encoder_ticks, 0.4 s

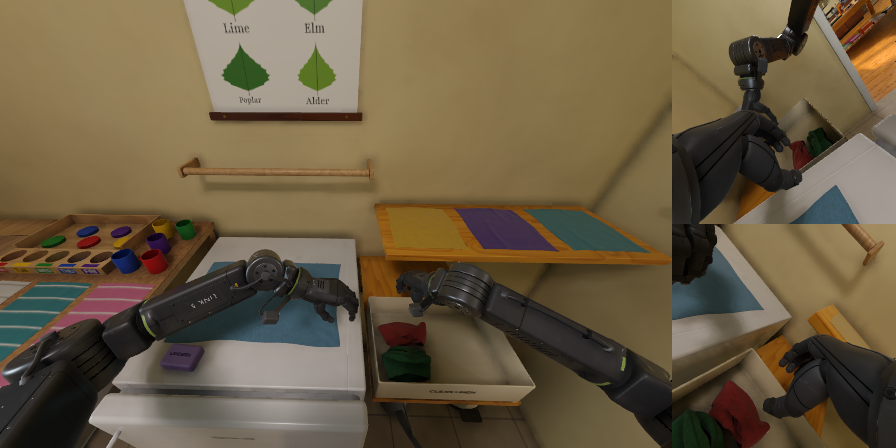R joints 45 56 -52 125 40 -72 46, 495 -178 192, 8 2 -100, 96 26 9, 45, tips 13 10 105, 18 68 106, 4 68 105, -11 69 102, -23 71 92. L joints 59 39 -67 110 -84 51 146, 434 -11 211, -1 -31 -95, 0 95 -31, 34, tips 12 -16 104, 18 -63 105, 3 -63 106, -11 -63 102, -23 -65 92. Torso joints 715. Base. Head 0 34. Camera 141 -1 663, 82 0 -57, 0 -100 0
2556,2681,1454,3473,2498,1233,2570,45,13,10,105,18,68,106,4,68,105,-11,69,102,-23,71,92,2716,2494,1284,3295,1093,2627,3709,34,12,-16,104,18,-63,105,3,-63,106,-11,-63,102,-23,-65,92,715,0,0,2048,2047,2439

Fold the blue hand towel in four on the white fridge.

2559,2676,1453,3479,2496,1224,2575,46,13,10,105,18,68,106,4,69,105,-11,68,102,-23,71,92,2711,2505,1290,3303,1101,2624,3700,34,12,-17,104,18,-62,105,3,-62,106,-11,-63,102,-23,-65,92,715,-4,55,2049,2047,2439
